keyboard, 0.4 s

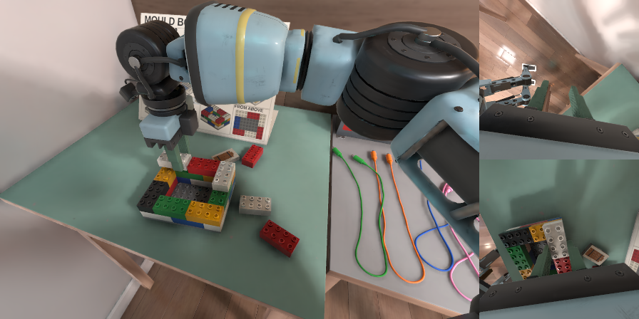R -123 301 310, 0 100 -2, 20 2 98, 31. L -439 218 71, 0 100 0, -15 0 99, 41. Base. Head -11 44. Camera 369, 0 70 72, 100 0 0

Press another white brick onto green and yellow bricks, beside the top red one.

R> d1 f7 x31
